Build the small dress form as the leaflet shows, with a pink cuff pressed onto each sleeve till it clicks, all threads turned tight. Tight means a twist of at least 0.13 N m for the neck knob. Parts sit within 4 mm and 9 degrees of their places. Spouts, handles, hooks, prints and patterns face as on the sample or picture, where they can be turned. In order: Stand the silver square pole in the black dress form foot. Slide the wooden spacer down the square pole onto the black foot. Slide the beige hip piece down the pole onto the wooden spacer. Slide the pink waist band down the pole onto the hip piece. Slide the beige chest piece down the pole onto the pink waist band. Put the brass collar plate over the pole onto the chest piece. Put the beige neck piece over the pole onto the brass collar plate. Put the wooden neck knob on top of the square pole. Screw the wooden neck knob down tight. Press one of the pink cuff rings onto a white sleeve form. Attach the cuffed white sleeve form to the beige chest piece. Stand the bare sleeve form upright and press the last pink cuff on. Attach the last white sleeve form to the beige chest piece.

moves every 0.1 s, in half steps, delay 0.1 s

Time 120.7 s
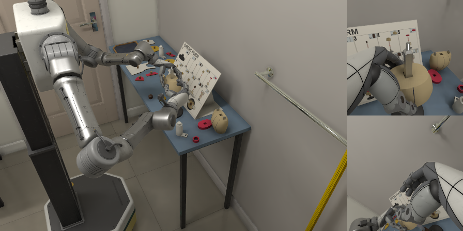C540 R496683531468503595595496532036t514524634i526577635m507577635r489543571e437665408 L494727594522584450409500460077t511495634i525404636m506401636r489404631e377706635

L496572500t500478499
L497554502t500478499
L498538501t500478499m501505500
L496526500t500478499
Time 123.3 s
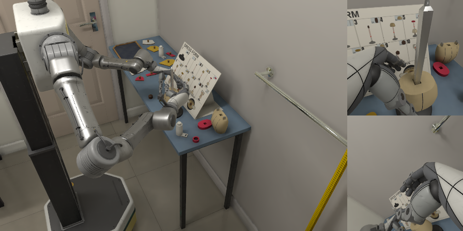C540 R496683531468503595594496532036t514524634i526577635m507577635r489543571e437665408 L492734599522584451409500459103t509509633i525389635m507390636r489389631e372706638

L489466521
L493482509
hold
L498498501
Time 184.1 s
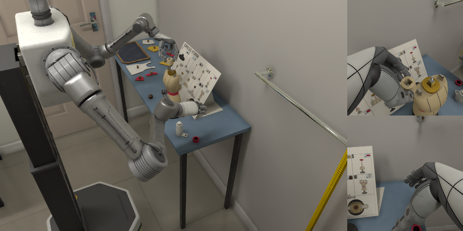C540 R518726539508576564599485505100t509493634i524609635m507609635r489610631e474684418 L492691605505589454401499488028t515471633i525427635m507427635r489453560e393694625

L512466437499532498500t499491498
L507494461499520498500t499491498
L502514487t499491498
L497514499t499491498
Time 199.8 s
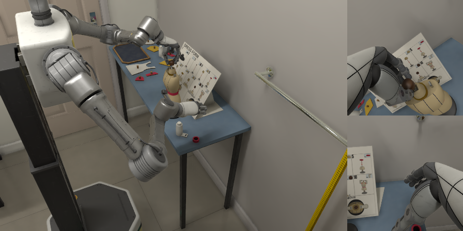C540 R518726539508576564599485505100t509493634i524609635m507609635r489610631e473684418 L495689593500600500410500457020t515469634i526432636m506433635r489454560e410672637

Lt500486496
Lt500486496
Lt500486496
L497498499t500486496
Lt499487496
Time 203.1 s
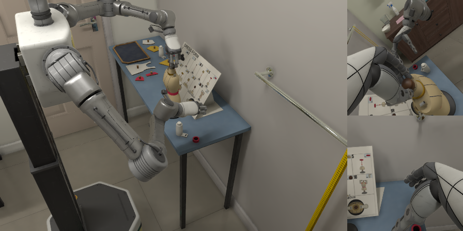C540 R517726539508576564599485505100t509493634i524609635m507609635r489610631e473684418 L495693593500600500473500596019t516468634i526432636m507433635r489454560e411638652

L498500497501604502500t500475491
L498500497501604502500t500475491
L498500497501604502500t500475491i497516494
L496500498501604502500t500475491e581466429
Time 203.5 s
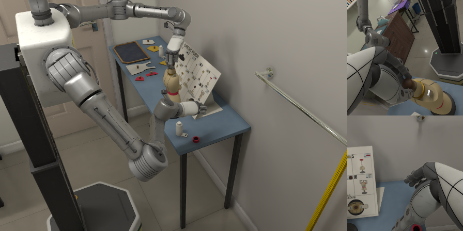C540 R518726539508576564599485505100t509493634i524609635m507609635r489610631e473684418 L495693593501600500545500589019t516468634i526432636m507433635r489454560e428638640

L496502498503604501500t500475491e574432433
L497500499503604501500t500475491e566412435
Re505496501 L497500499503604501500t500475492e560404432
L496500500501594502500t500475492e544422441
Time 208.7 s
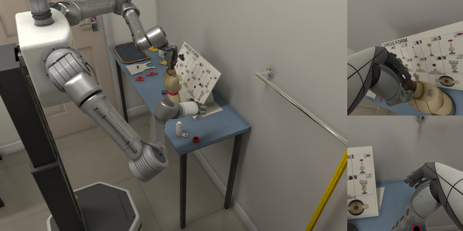C540 R518726539508576565599485505100t509493634i524609635m507609635r489610631e474684418 L495694593500600500455500411023t515470635i526430636m506431635r489456571e430629640

Lm500505500
Lt501495499i500502499m500501499
Lt501488497i499506498m500502498r500500498
Lt501486497i499506499m500504498r500500497
L497498499500504500500t501487497i499506499m500506498r500500497
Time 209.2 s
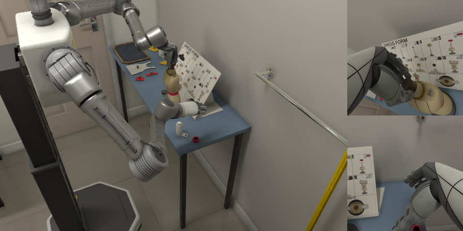C540 R518726539508576565599485505100t509493634i524609635m507609635r489610631e474684418 L495694593500600500455500411022t515470634i526431635m507433635r489456570e430629640

L497498499500512500500t501485496i499508498m500507497r500500497
L498498501500530500500t501483495i499509497m500508496r500500497
L497498502500548500500t501483495r500500497
L495498503500572500500t501482494r500499497e450478541
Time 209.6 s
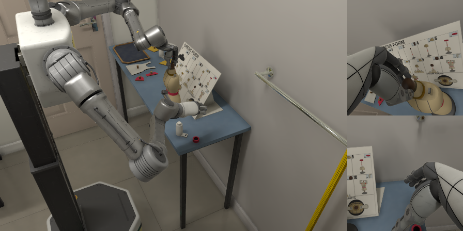C540 R518726539508576565599485505100t509493634i524609635m507609635r489610631e474684418 L495694593500600500446500416020t515469634i526431635m507434635r489456566e428628642

L495498503497590499500t502479493i498510497m499509496r500499497
L497498502497598499500t502477493i498511497m499510496r500499497e426472551
L497498502497600499500t502476492i498512496m499511495
L497498502497600499500t502476492r500499498
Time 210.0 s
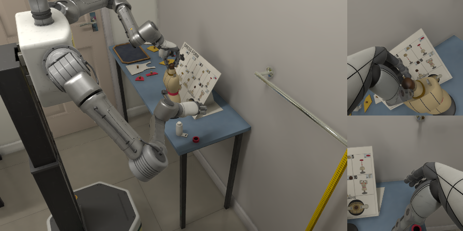C540 R518726539508576565599485505100t509493634i524609635m507609635r489610631e473684418 L495694593500600500408500461019t516468634i526431635m506434635r489455562e416623651

L497498502497602499500t502477492i498513496e457450521
L498500501498600501500t502476492r500499499
L498498501498596501500t502476492m500510496
L500498500497578499500t502476492
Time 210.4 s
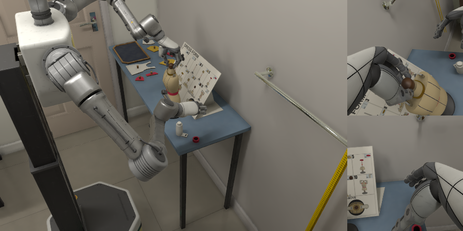C540 R517726539508576565599485505100t509493634i524609635m507609635r489610631e474684418 L494694593499600501406499533019t516468634i526431635m506434634r489454560e407612655

L502498503499556498500t501476491
L502498503500546500500t501476492e538448466
L500498500500544500500t501476492e516512493
L495498496500554500500t501477492
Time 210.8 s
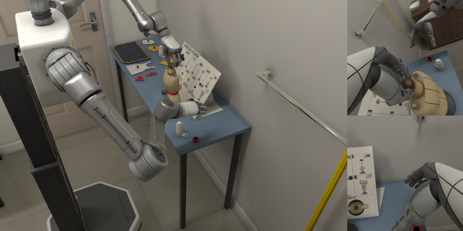C540 R518726538508576565599485505100t509493634i524609635m507609635r489610631e474684418 L495694594500600500434500575019t516468634i526431635m506434635r489454560e414598649

L496498500501570502500t501477492
L497498499499586503500t501477492
L498498497498596501500t501476492e557570471
L498498497500600500500t501476492
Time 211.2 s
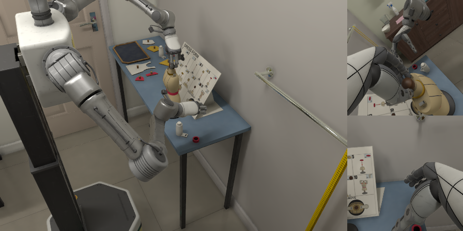C540 R517726539508576565599485505100t509493634i524609635m507609635r489610631e474684418 L495694594500600500472500596019t516468634i526431635m506434635r489454560e417610650

L498498497501600502500t501477492
L498498497501600502500t501477492e580530431
L497498499503600501500t501477492
L497498499503602501500t501477492e573506426
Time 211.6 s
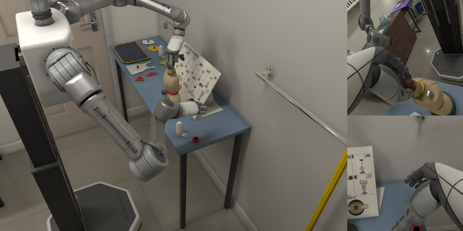C540 R518726539508576565599485505100t509493634i524609635m507609635r489610631e474684418 L495694593500600498543501590019t516468634i526431635m506434635r489454560e430619641

L497498499503602501500t501477492e566502423
L497498499504600500500t501477492
L497498499504600500500t501477492e544498441
L497498499504596500500t501477492e537476445
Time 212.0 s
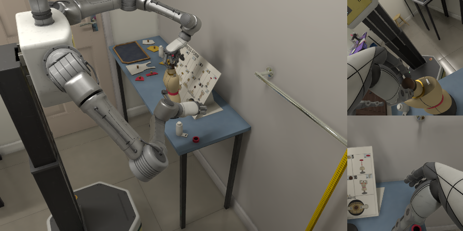C540 R518726539508576565599485505100t509493634i524609635m507609635r489610631e474684418 L495694593500600498592501539019t516468634i526431635m506434635r489454560e442620628

L497498502504580500500t500477492
L497498502504558500500t500477492
L498498504502530499500t500477492e505510492
Lt500481494i498511497m500508497e499526503
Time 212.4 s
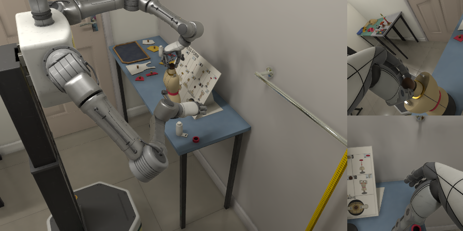C540 R518726538508576565599485505100t509493634i524609635m507609635r489610631e474684418 L495694592499600500598501482019t516468634i526431635m506434635r489454560e447616621

Re502502503 Lt499489497i499506498m500505498e498536504
L497498502502504499500t500497499i500502499m500501499
L496498500502506499500t500500499i500499500m499500500
L497498499502500499500t500500499m500499500
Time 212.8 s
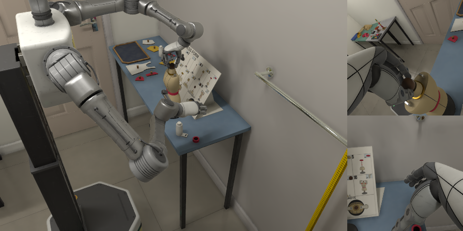C540 R518726539508576565599485505100t509493634i524609635m507609635r489610631e474684418 L495694593500600500597500477020t515469634i526431635m506433635r489454560e446621622

L497498499500490500500t500499500i500499500
L497498502500470500500t500500501i500499500m500499500
L497498502500450500500t500502500i500497500m500497500
L498500504499426498500t500503500
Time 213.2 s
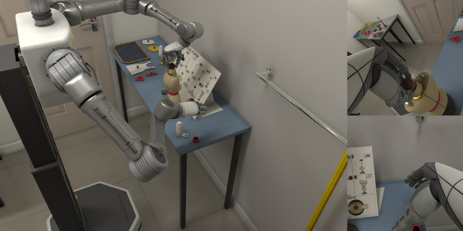C540 R518726538508576565599485505100t509493634i524609635m507609635r489610631e474684418 L495694592500600501599500486024t515470634i526429635m506432635r489454560e446621622

L498500504499410498500t500502500i500499500e481510527
L496498505500402500500i500501500
L495496503498400501500r500500501e460500550
L495498503497400499500m500499500r500501502
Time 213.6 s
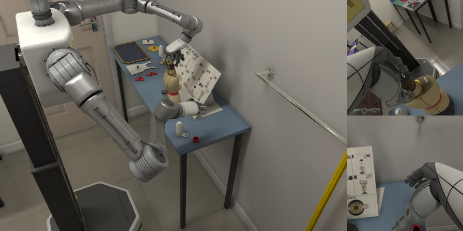C540 R518726539508576565599485505100t509493634i524609635m507609635r489610631e474684418 L496694593500600501589500545028t515473634i526427635m506429635r489454560e442622629

L497498502499400498500t500499500r500501502e440490564
L495498503499400498500r500501502
L497496502499400498500r500501502
Re503500505 L497498502499400498500r500501503e429476556
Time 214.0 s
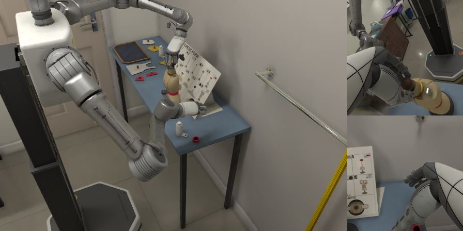C540 R518726539508576565599485505100t509493634i524609635m507609635r489610631e473684418 L495694593499600501537499593028t515472634i526428635m506428635r489455562e429620641

L494498501499400498500m500499500
L496498500498406497500e442448535
L496498500500410496500r500500501
L496498500501422497500
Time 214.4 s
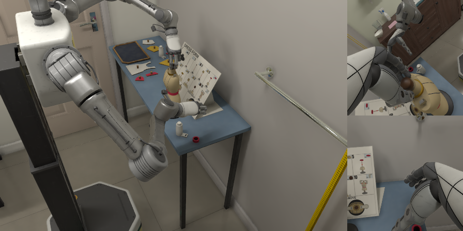C540 R517726539508576565599485505100t509493634i524609635m507609635r489610631e473684418 L495694594499600501467499594028t515472634i526428635m506427635r489456565e415612651

L495496496498434497500r500500502e481460504
L494498494498440497500i500499500r500501503e476510514
L492500495499436498500e465560528
L493500497499424498500r500500502
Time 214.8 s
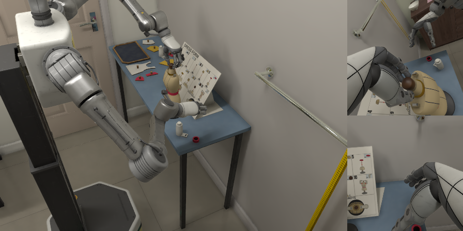C540 R518726538508576565599485505100t509493634i524609635m507609635r489610631e474684418 L495694594499600500421499561028t515472634i526427635m506427635r489456568e408608655

L496498500501412497500r500500502
L496498498501404497500r500500502
L498498497501402497500e532558483
L499498494502400496500
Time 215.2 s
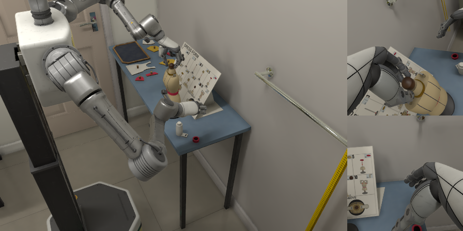C540 R517726539508576565599485505100t509493634i524609635m507609635r489610631e473684418 L494694594499600499401499510029t515472634i526427635m506427635r489457570e406621656

L500498496503400498500
L500496496503400501500e581532445
L498498497503406501500r500500501
L495498496504422500500e566520447
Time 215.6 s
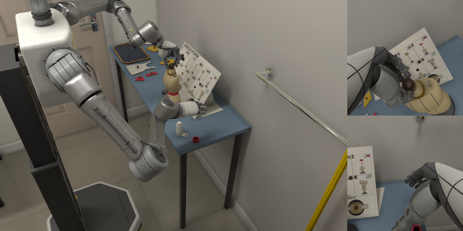C540 R518726539508576565599485505100t509493634i524609635m507609635r489610631e474684418 L495694593500600498419499441029t515472634i526427635m506427635r489457571e419630649

L495498496503442501500e552502458
L496496498503466501500e536484471
L497496499503484501500
Le511490491
